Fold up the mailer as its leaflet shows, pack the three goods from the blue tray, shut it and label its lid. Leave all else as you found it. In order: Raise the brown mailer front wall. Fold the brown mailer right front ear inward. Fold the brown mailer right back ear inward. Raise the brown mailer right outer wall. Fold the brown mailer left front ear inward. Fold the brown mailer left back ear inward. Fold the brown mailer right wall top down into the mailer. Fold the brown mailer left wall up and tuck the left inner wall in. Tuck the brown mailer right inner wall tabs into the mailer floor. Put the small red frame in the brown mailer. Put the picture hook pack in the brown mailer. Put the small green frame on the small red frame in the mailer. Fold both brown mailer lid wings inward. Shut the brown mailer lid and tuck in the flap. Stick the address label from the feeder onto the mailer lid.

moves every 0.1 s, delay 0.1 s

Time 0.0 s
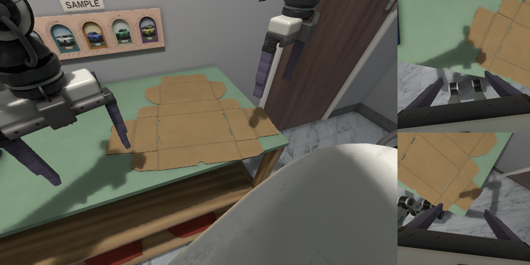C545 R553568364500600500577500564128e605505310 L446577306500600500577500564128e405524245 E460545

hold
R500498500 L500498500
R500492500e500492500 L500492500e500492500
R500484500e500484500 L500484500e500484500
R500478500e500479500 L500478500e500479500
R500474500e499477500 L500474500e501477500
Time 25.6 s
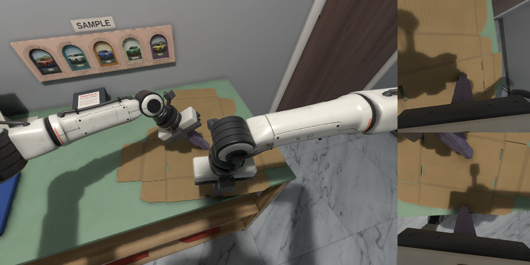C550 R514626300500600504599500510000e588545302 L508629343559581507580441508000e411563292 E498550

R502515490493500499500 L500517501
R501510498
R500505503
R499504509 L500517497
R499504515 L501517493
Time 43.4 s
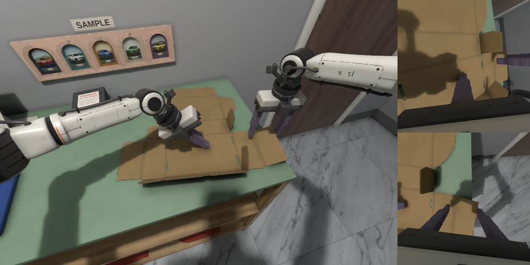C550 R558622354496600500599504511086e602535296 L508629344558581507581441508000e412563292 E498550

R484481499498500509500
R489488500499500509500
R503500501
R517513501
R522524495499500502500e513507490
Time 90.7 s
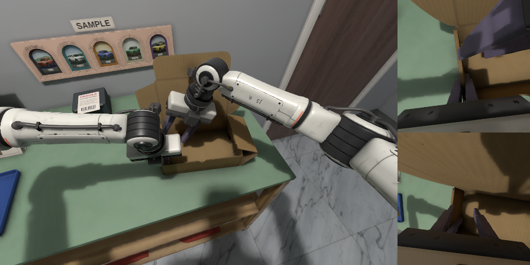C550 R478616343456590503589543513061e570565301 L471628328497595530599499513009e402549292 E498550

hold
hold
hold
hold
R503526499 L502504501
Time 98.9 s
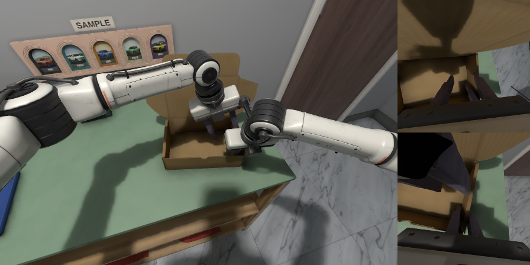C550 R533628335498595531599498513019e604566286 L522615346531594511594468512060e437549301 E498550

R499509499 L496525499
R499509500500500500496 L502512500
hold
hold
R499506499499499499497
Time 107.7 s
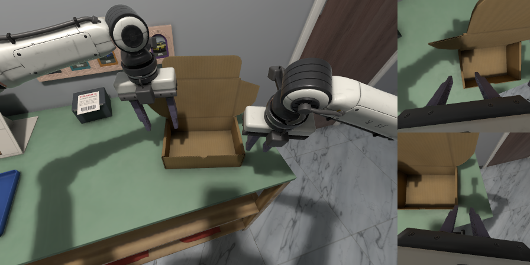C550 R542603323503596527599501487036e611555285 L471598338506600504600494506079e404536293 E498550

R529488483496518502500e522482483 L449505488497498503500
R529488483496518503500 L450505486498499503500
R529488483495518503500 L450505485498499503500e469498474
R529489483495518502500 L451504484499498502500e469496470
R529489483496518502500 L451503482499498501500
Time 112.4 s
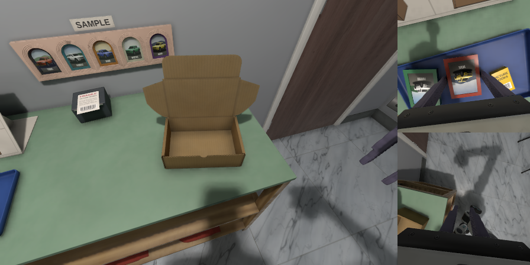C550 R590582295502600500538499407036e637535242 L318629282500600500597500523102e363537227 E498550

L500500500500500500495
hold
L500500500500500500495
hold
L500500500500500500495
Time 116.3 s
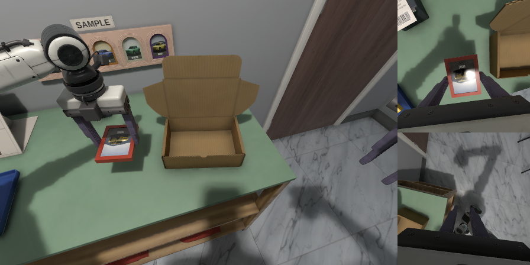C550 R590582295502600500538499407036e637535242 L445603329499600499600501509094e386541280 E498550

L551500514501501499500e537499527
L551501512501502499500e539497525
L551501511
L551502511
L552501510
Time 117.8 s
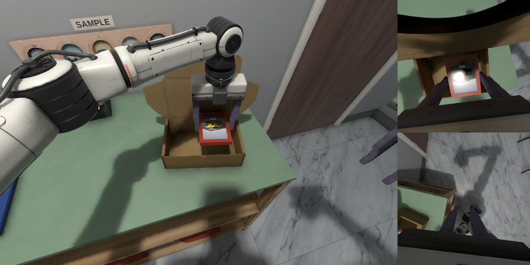C550 R590581295502600500538499407036e637535242 L512605344500600500600500505094e450540302 E498550

hold
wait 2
L500518500
L500537500
L500545500
L500542500
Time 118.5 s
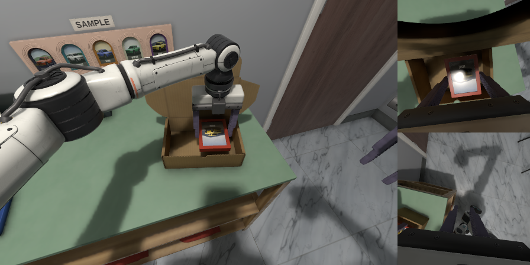C550 R590581295502600500538499407036e637535242 L512615344500600500600500504094e450544301 E498550

L500532500
L500520500
L500509500
hold
hold
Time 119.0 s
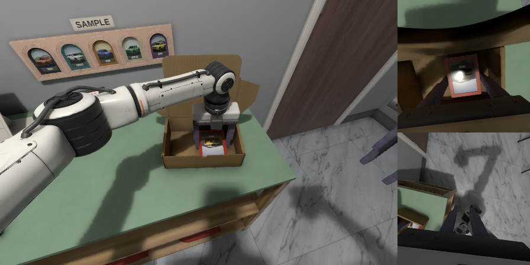C550 R590581295502600500538499407036e637535242 L512628344500600500600500505094e452552300 E498550

L500500500500500500511
hold
hold
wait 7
L500499500
L500493500
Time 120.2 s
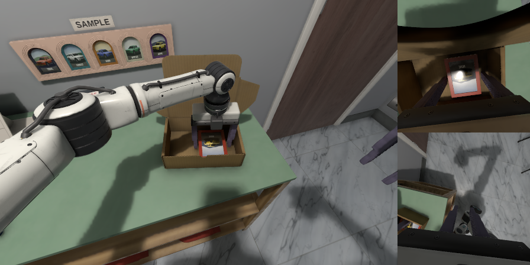C550 R590581295502600500538499407036e637535242 L512628344500600500600500505105e452552299 E498550

L500483500
L500468500e496481504
L499456499
L494453497
L488460492
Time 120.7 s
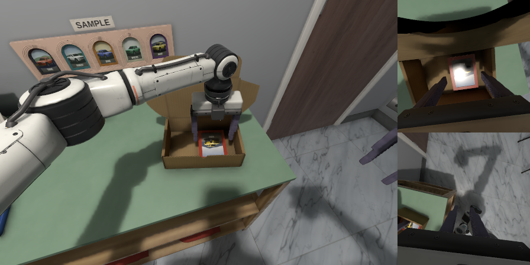C550 R590582295502600500538499407036e637535242 L512615344500600501600500505105e450545301 E498550

L476472484
L464484477e452494500
L458490473
L456491472
L456491472
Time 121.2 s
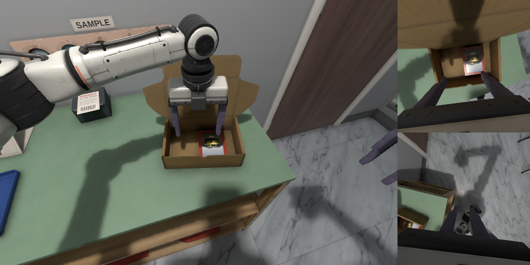C550 R590582295502600500538499407036e637535241 L498601334500600501600499505105e430540301 E498550

L457492471
L457492471
L457492471
L456491471e457496477
L456491471e458493474
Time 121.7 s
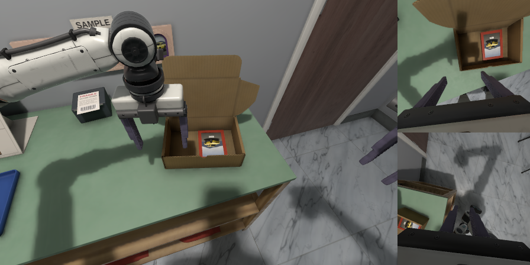C550 R590582295502600500538499407036e637535241 L474595319501600501600499504105e404540293 E498550

L457491472
L457491472
L457491472
L460492473
L475495483
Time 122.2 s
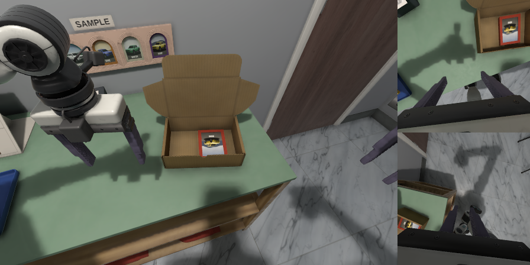C550 R590581295502600500538499407036e637534242 L451590304500600501600499504105e382537276 E498550

hold
L500501500
hold
B500500499
B500500494
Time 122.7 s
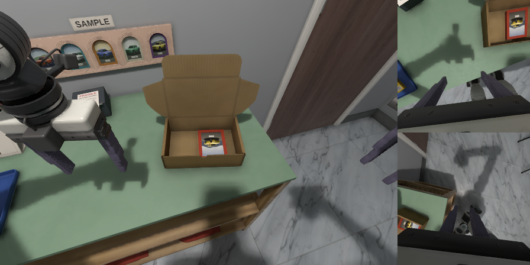C550 R590581295502600500538499407036e637535242 L444588299500600500600500504105e377536270 E498550

B500500483
L500500500 B500500470
R501500499 B500500459
L501500500 B500500449
R501500500 L501500501 B500500440
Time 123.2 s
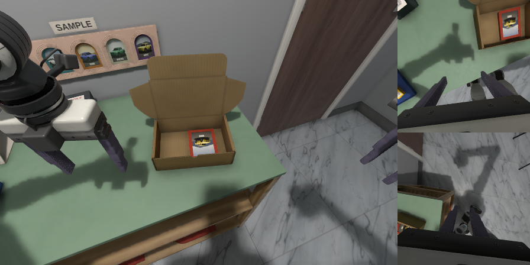C550 R590581295502600500538499407036e638534239 L444588299500600500600500504105e378536272 E498550

R501500500500501500500 B500500432
L500500500500501500500 B500500427
B500500424
B500500423
B500500424
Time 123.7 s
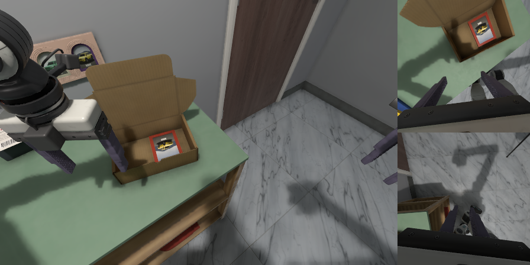C550 R590581295502600500537499407036e637534241 L445588300500600500600500504105e377536270 E498550

B500500427
B500500432
B500500438
B500500447
B500500457
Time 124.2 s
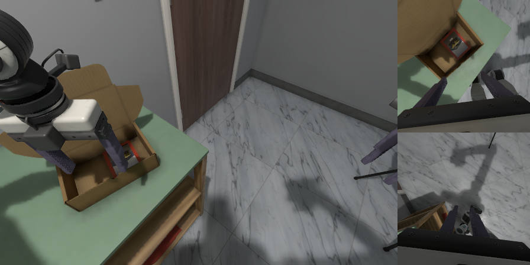C550 R590581295502600500537499407036e637534241 L444588300500600500600500504105e377536270 E498550

B500500468
B500500480
R499500501 B499500492
R499500501500499500500 L499500499500499500500 B492500501
B480500505
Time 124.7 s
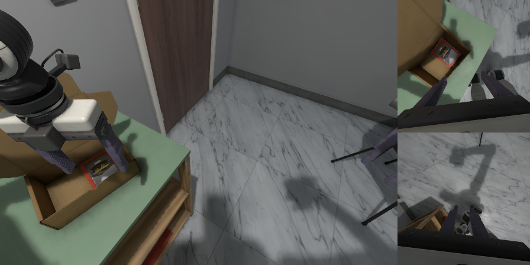C550 R590581295502600500537499407036e637534241 L444588300500600500600500504105e377536270 E498550

B465500508
B453499510
L500499499 B445499512
B441499513
B440500513
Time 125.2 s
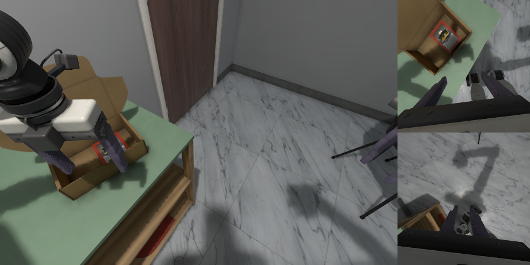C550 R590581295502600500538499407036e637534241 L444588299500600500600500505105e377536270 E498550

B443500512
B451500510
B462499508
B476499505
B490500503
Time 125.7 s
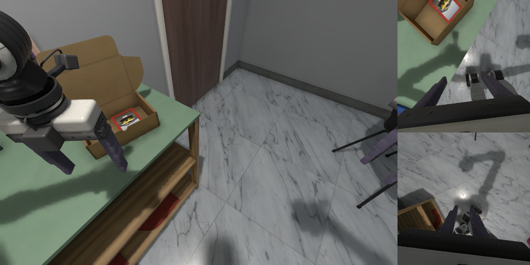C550 R590581295502600500538500407036e637535242 L444588300500600500600500504105e377536270 E498550

B505500509
B518500522
R499501502 B530501539
L499501501 B539502553
B546503563
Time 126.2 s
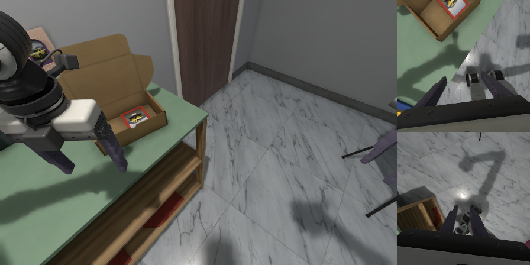C550 R590581295502600500538500407036e637534242 L444588300500600500600500505105e377536270 E498550

R499500501 B548503567
L499500500 B547503566
B543503560
L500500499 B536502549
B525501535
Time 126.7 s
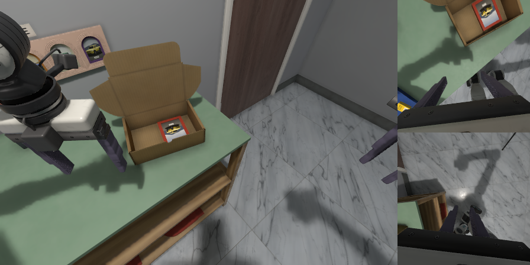C550 R590581295502600500538499407036e637535242 L444588299500600500600500505105e377536269 E498550

B513500518
R501499498 L501499499
R501499498
R501500499
hold
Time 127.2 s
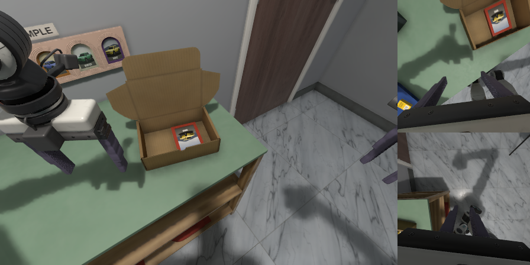C550 R590581295502600500538499407036e637535242 L444588299500600500600500504105e377536270 E498550

hold
hold
L480503490501499500503
L460505480501497500500
L451506475501497500500
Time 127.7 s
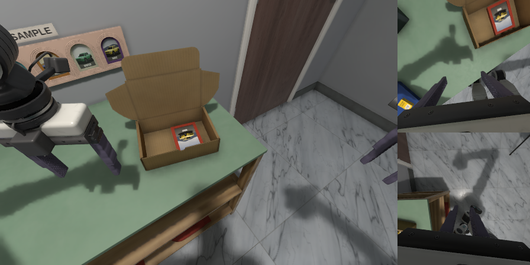C550 R590581295502600500538499407036e637534241 L438589296500600501600500506105e374537266 E498550

L453507476501497501500
L453507476501497501500
L453506476502497501500
L452506476502497501500
L452506476501497501500
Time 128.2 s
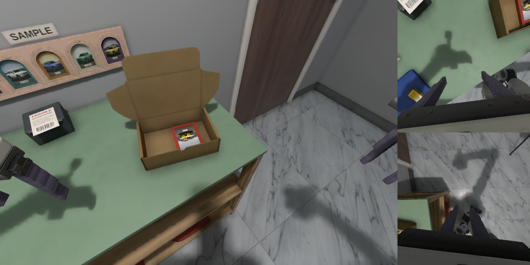C550 R590581295502600500538499407036e637534241 L413593284499600504599500511108e363534230 E498550

L452506476501497501500e509492436
L453506477501497501500
L453506477501497501500
L452507476501497501500
L452506476501496501500
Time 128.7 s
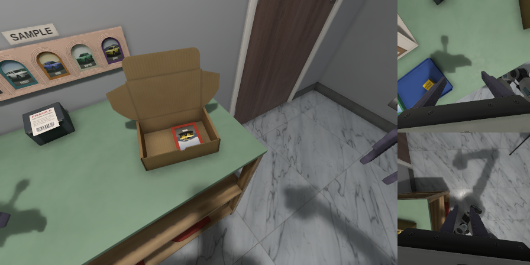C550 R590581295502600500538499407036e637534241 L387596271499600506599500517108e368530196 E498550

L452506476501496501500e518499467
L453506476502497501500
L453506476502497501500
L452506476501497501500
L452506477501497501500e508503489
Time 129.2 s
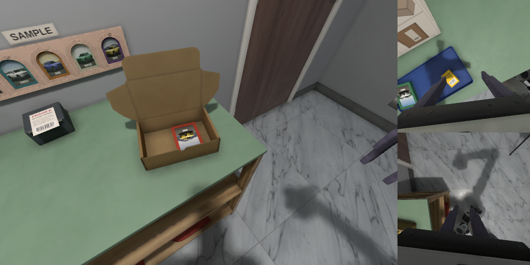C550 R590581295502600500538499407036e637534242 L361600257498600510597500523108e378528179 E498550

L453507477501497501500e505505493
L453507477501497502500e503504496
L453506476501497502500e502504497
L453506477502497501500
L452506477502497501500
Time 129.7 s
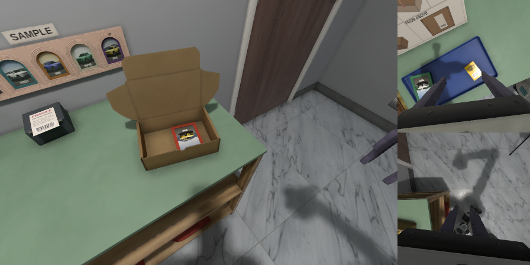C550 R590581295502600500538499407036e637535241 L335603244496599512596500528108e381530175 E498550

L452506477501497501500
L453506478501497501500
L453506478501497502500
L452506478501497502500
L454508479501497501500
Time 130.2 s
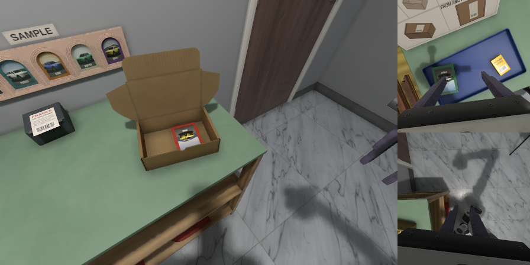C550 R590581295502600500538499407036e637534241 L309607231495599515594500533108e377533180 E498550

L463514484501497501500
L474519489
L485514495500499502500
L492507499
hold
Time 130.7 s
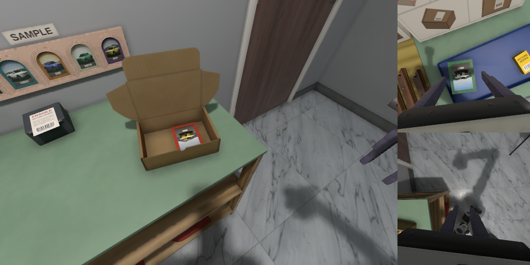C550 R590581295502600500538499407036e638534241 L295614224494599516593500536108e370537191 E498550

L499501501
hold
hold
L505501502500499499495
L510501504499498499500
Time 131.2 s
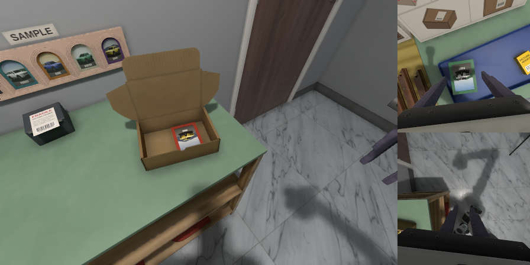C550 R590581295502600500538499407036e637534241 L294615224493598516593500537108e370538192 E498550

L511501505499497500500
L511501505499497500495
L511501505499497499500
L512501506500498499495
L512502505500498499500
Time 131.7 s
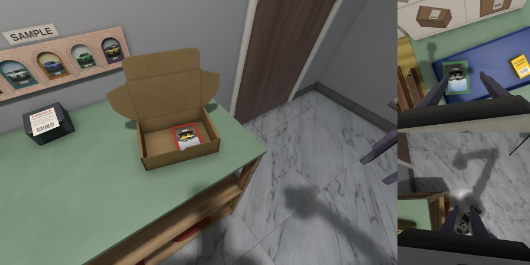C550 R590581295502600500538499407036e637534241 L300615227494599514591500542093e372536187 E498550

L511502505499497499495
L511501505499497499500
L511501505499498499495
L511501505499498499500
L511502505499497499495e503501495
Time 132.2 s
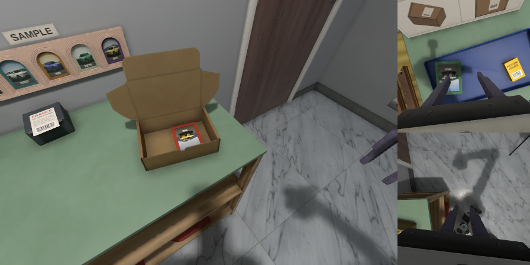C550 R590581295502600500538499407036e637534241 L306616229494599512589500546083e374535184 E498550

L511502505499497499500
L512501505500498499495
L512501505500498499500
L511502505499497499495
L511502505499497499500
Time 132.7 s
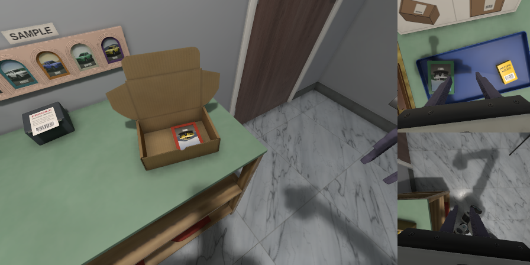C550 R590581295502600500538499407036e637534242 L313616232495599510587499550068e375534182 E498550

L511502505499497499500
L511501505
L511501505499498499500
L512501505499497499500
L512502505499497499497
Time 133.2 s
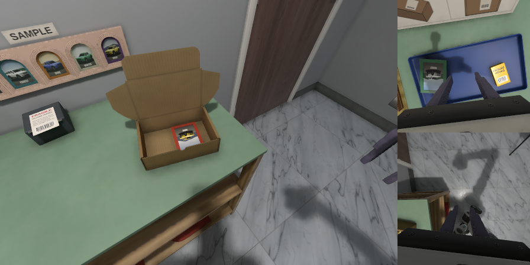C550 R590581295502600500538499407036e637534242 L319617235496600508584499554068e376533181 E498550

L511502505499497499500
L511501505
L511501505499498500500
L511501505499497499500
L511501505500497499500
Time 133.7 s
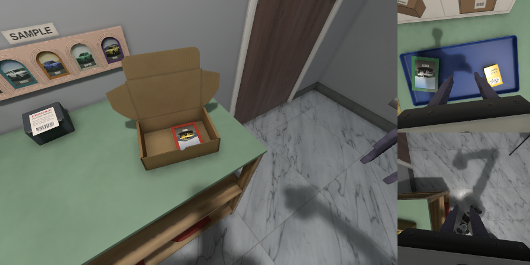C550 R590581295502600500538499407036e637534242 L325618238496600506581500559065e377531180 E498550

L512502506500498499500
L512502505499498499500
L511501505499497499500
L511501505499497499500e500501500
L511501505499498499500e500501500
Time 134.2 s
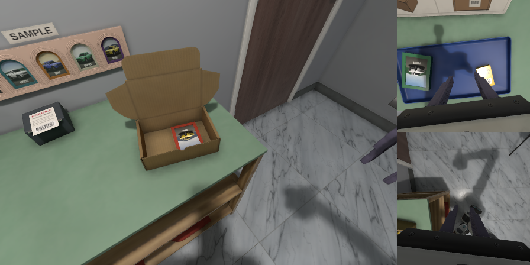C550 R590581295502600500538499407036e637534242 L331619240497600504578499563065e377530180 E498550

L511502505499498500500e500500500
L511502505499497500500
L512501505499497499500
L512501505499498499500
L511502505499498499500
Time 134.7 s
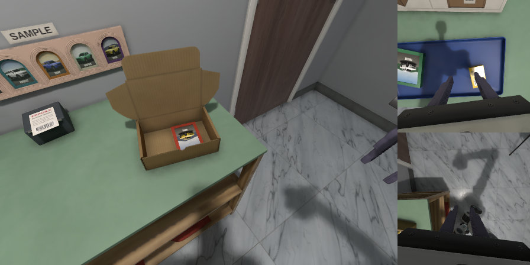C550 R590581295502600500538499407036e637534242 L337619243498600502575500566065e377530180 E498550

L511502505500497499500
L511501505500497499500
L511501505499497499500
L512501505499498499500
L512502505499498499500
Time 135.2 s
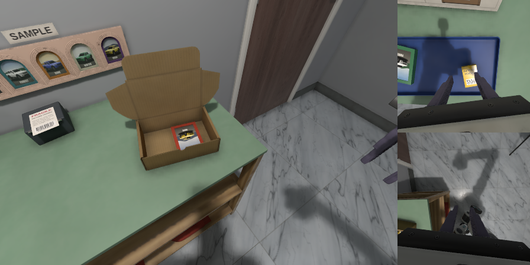C550 R590581295502600500538499407036e637534242 L343620246499600501571500570065e376529181 E498550

L509505504499498499500
L507510504
L504517502500499500500e497506504
L501520501
L500514500
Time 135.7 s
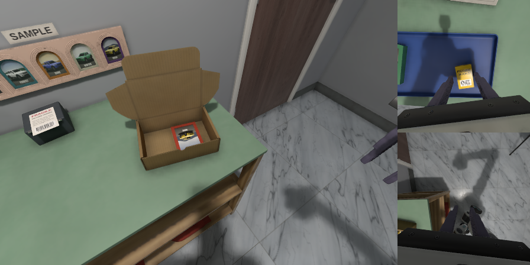C550 R590581295502600500538499407036e637535242 L347626248500600500569500572065e375530183 E498550

hold
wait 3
L500500500500500500497
hold
hold
L500500500500500500497
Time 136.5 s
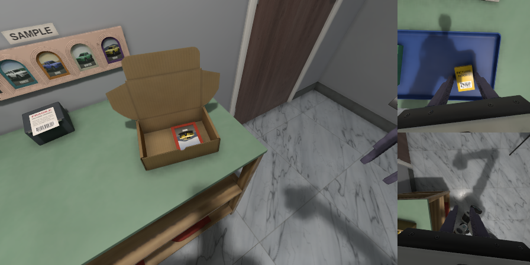C550 R590581295502600500538499407036e637534242 L347628248500600500569500572062e374531184 E498550

hold
L500500500500500500497
hold
L500500500500500500497
hold
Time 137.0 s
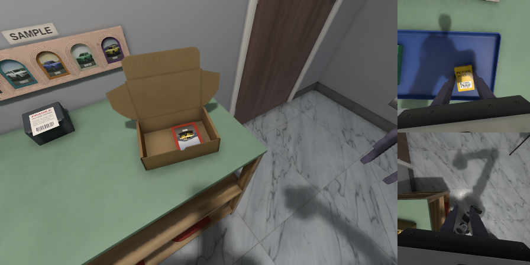C550 R590581295502600500538499407036e637534242 L347628248500600500569500572056e374531184 E498550

L500500500500500500497
hold
L500500500500500500497
hold
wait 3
L500484500
